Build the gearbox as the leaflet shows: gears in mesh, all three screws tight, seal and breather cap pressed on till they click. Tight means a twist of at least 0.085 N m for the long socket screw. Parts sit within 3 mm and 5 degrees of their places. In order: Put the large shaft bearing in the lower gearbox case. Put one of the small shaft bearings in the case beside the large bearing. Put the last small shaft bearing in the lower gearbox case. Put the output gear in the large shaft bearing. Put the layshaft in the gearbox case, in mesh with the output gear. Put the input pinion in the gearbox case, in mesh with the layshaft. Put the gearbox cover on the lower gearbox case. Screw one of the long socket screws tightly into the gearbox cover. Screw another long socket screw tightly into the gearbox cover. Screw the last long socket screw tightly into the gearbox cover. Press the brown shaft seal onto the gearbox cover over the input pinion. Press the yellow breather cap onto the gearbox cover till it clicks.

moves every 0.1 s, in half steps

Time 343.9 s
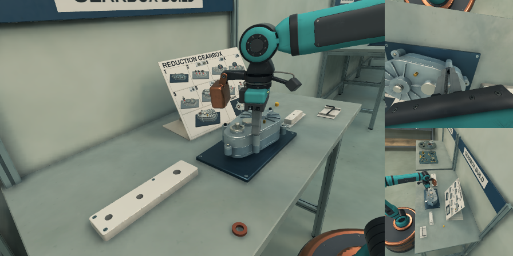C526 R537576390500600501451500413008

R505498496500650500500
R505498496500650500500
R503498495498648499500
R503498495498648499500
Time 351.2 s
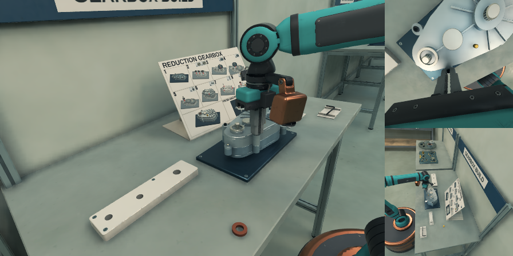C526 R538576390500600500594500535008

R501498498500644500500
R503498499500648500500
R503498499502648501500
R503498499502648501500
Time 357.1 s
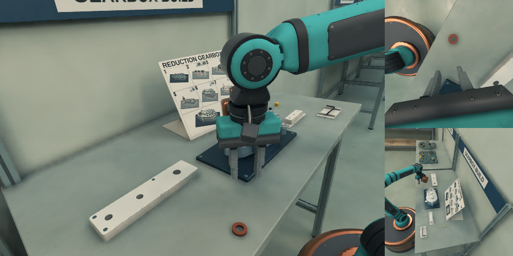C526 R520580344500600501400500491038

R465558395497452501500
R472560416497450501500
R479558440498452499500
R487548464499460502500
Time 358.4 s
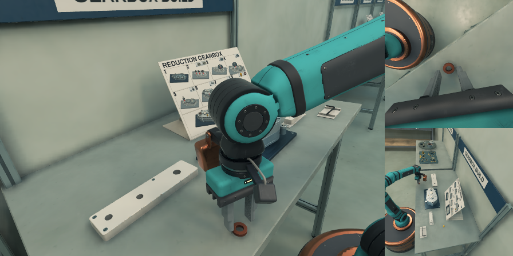C526 R515594330500600500410500457038

R503510499500500500510
R502520501
R502526501
R503522502
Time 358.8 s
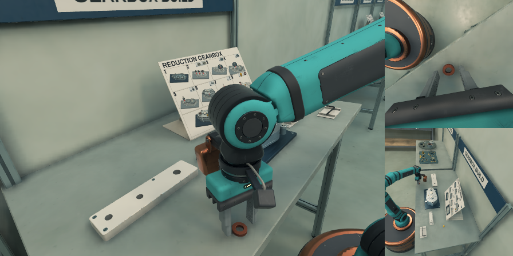C526 R515597330500600500410500457048

R504514500
hold
hold
hold
hold
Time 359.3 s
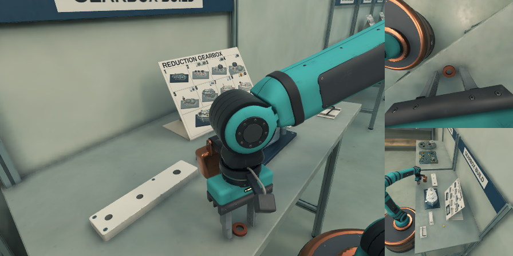C526 R515598330500600500410500457048

R500498500500500500460
R500498500500500500460
R502498501500500500463
R503496499
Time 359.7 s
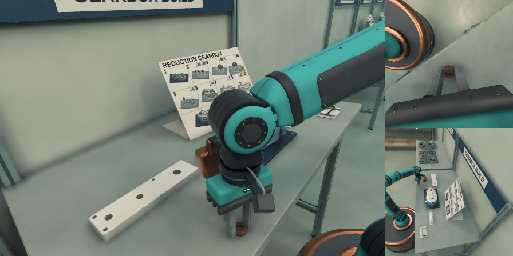C526 R515598330500600500410500457029

R504486500499498502500
R503468502499494502500
R505444518500488500500
R508422543500480500500
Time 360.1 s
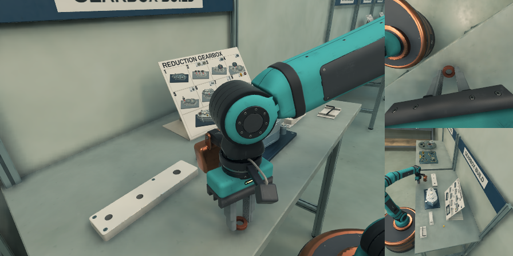C526 R515593331500600500411500454029

R514412575500474500500
R519410602500470500500
R521416620500468500500
R522422630502468501500
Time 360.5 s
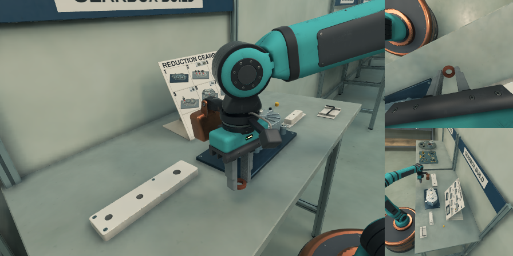C526 R517580346500600499420499440029

R523430635503466499500
R523434640503466499500
R525438641503466499500
R525440644502468501500
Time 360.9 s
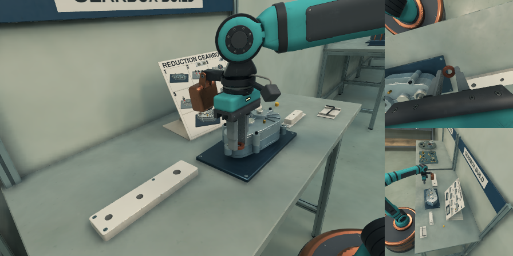C526 R521570367500600499432499427029

R526448642503468499500
R524456638503468499500
R522474627503466499500
R517496608503466499500
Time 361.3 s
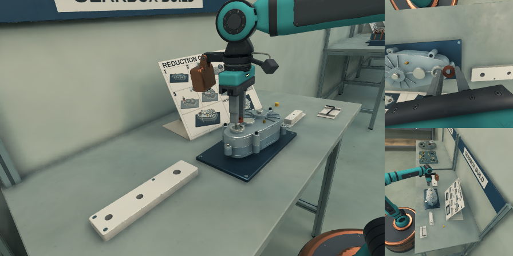C526 R524564388500600499446499416029

R514514580502470501500
R510524549503476499500
R505524522500484500500
R505516508
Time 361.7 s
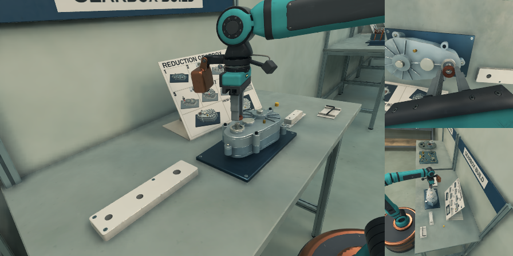C526 R525567396500600500457500410029

R502510501500496500500
hold
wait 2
R503500499
hold
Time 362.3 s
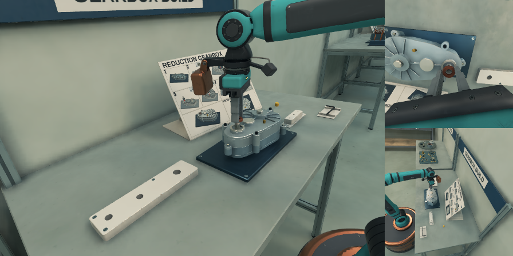C526 R525568396500600500458500409029

hold
hold
R501502498
R501506498
R501510498
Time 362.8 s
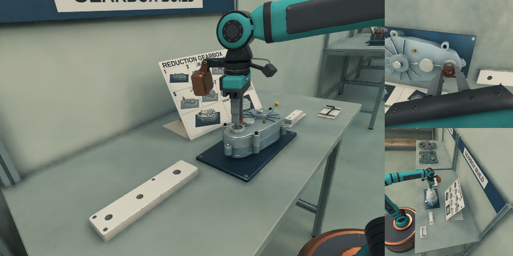C526 R525569396500600500458500409029

R501512498
hold
R503504499
hold
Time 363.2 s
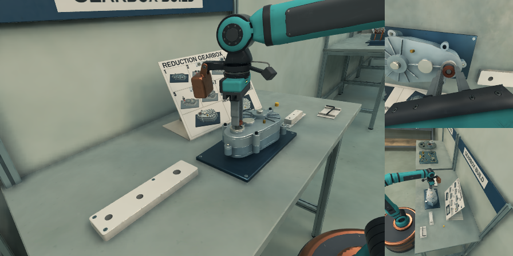C526 R525570396500600500458500409029

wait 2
R501504498
R501508498
R501514498
R503516499
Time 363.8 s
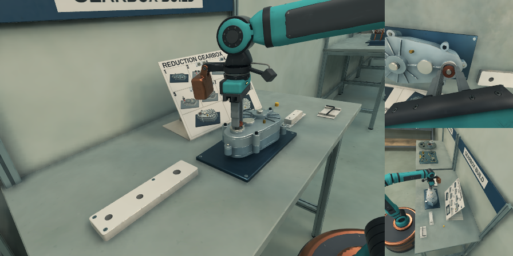C526 R525572396500600500458500409029

R503514499
R502512501
R501508498
hold
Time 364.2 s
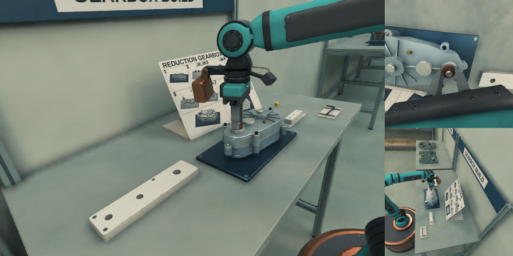C526 R525574396500600500458500409029

hold
hold
R503498499
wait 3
R501498498500500500515
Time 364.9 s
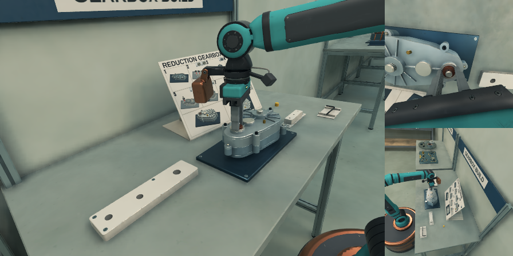C526 R525574396500600500458500409029

R501498498500500500507
hold
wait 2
R503496499
R503492499
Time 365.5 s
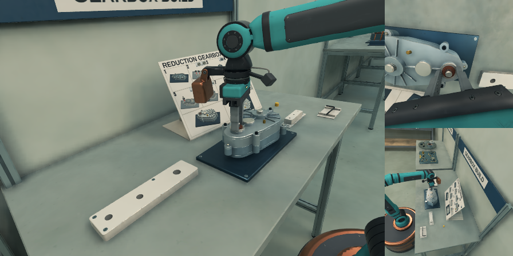C526 R525574396500600500458500409036

R503490499
R503490499
R501492498
hold
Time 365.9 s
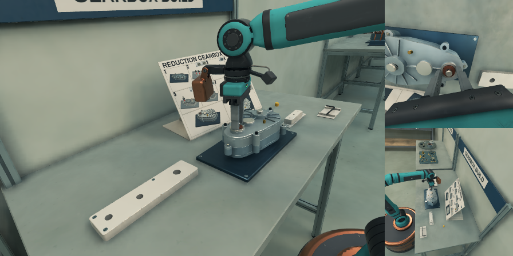C526 R526573396500600500458500409036

hold
hold
R502498501500500500483
hold
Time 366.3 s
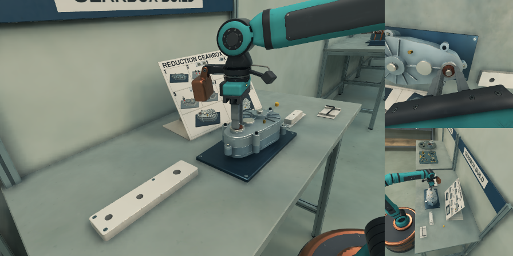C526 R525573396500600500458500409019

hold
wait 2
R501500498
R501504498
R501508498
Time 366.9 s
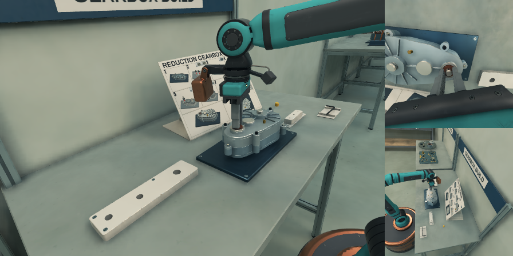C526 R525573396500600500458500409019

R501510498
R503508499
hold
hold
R503486499500500500517
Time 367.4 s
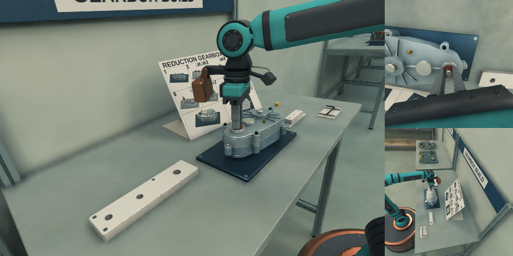C526 R525573396500600500458500409019

R505466503
R515442521503510507500
R531426545507520511500
R551440577509532515500
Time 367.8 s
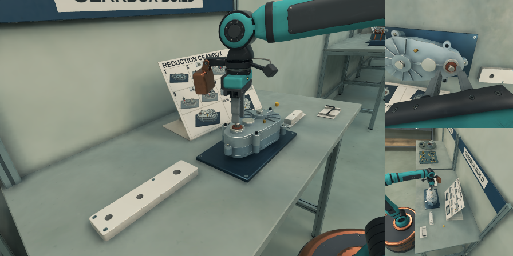C526 R527567399498600501454500411036

R566464601511538516500
R576488619513540517500
R579504626514540518500
R583514628517540518500
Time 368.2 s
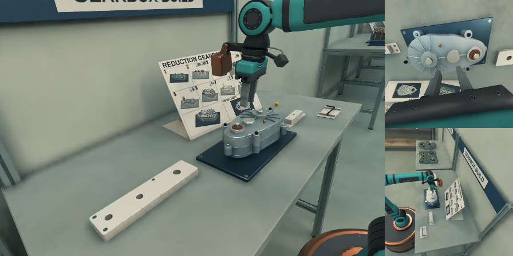C526 R537563416489599508437499422036

R584520629518542516500
R584524629519542514500
R586524630519542514500
R586524630520542513500
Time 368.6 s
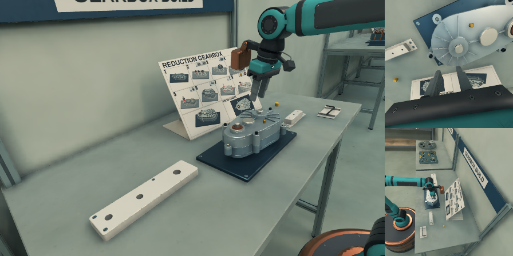C526 R550567435483597519422499438036

R586524630523542512500
R586524630524542510500
R588524631524542510500
R588524631524542508500
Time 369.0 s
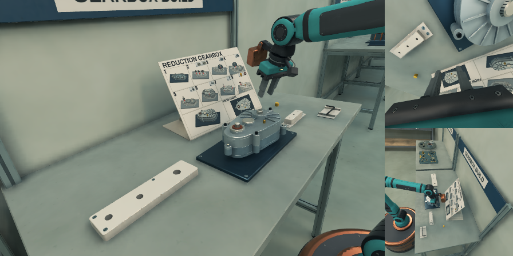C526 R563570455483593533410499456036

R588526631524542508500
R589530629523542505500
R587534628524542503500
R581540622525542502500
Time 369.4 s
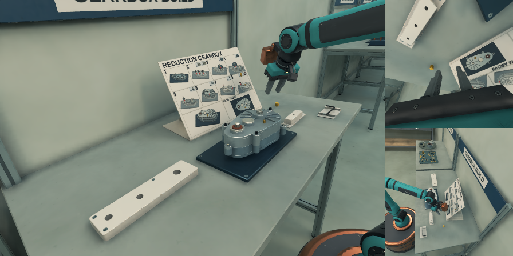C526 R576575475488588547403499478036

R575544613525542502500
R561550595525542502500
R547550575526540500500
R530544550522532499500
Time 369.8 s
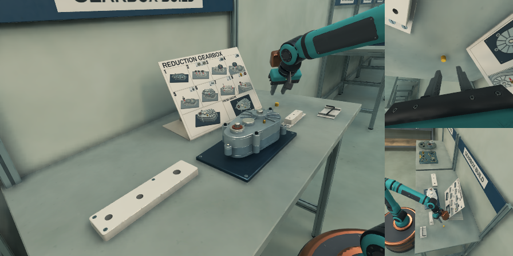C526 R587582492499581559400499500036

R517532530517524499500
R508522514
R503514507
hold
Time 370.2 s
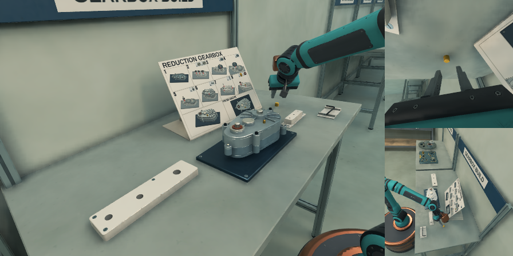C526 R589587496506577564400499510036

R502502501
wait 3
R501498498
hold
R500504500
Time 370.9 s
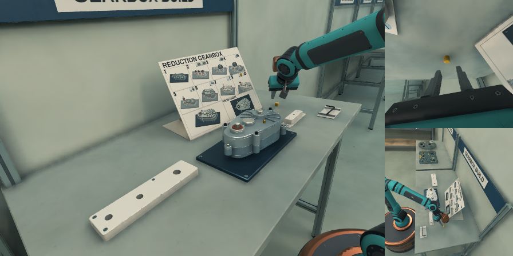C526 R589588496506577564401500510036

R502514504
R503526507
R503534511
R503536511
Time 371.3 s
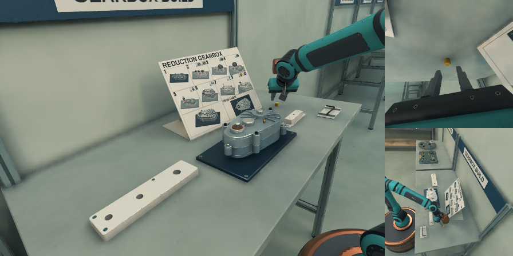C526 R589591497506576564401500510036

R503532511
R502526508
R501516506
R502510501
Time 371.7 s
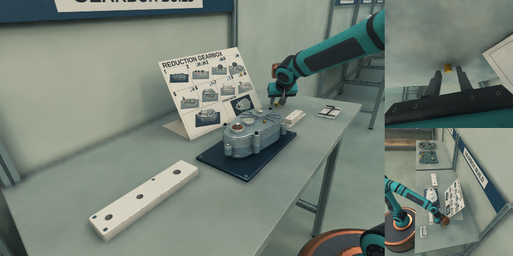C526 R589596499506577564401500510036

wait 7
R499496497
hold
hold
R499498497500500500464
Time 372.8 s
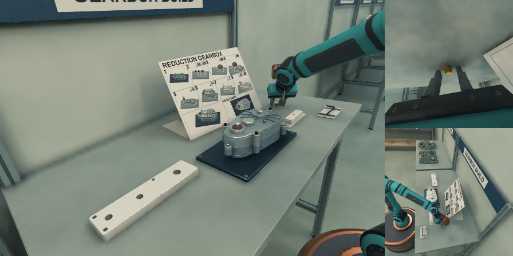C526 R589597499506577564401500510036

hold
hold
hold
hold
hold
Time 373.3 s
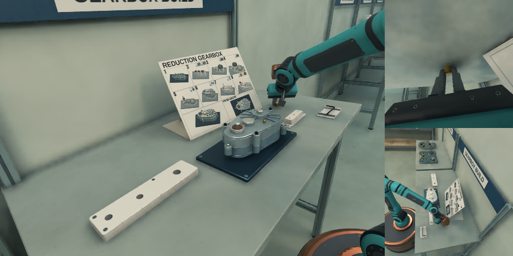C526 R589597499506577564401500510016

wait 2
R501488498
R499470497500496500500
R492450483500488500500
R481430459500478500500
